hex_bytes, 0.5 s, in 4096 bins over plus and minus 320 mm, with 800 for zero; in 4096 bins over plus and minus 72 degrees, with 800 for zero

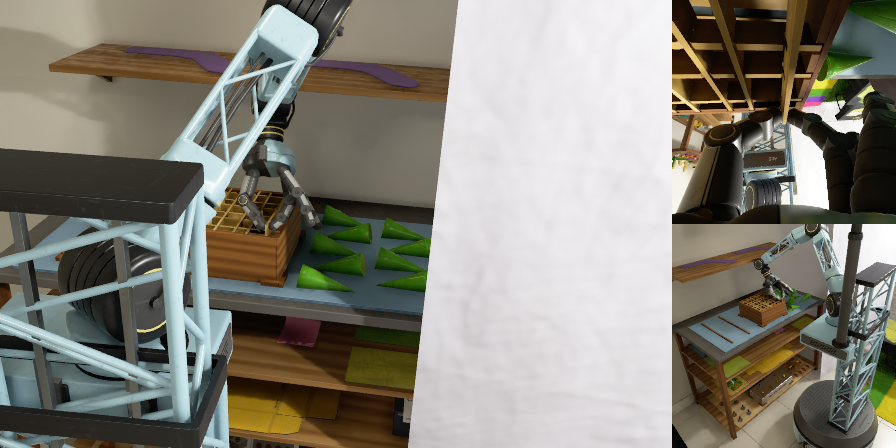R -122 631 1330, 2 82 -57, 99 -11 -12, 3, tips 0 -14 176, 30 104 173, 0 13 178, -30 99 175. Base. Camera 781, 2 43 90, 100 -4 0

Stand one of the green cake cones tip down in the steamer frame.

800800800800800800E568007D38038008527BF80082D80280088B7A0800800800
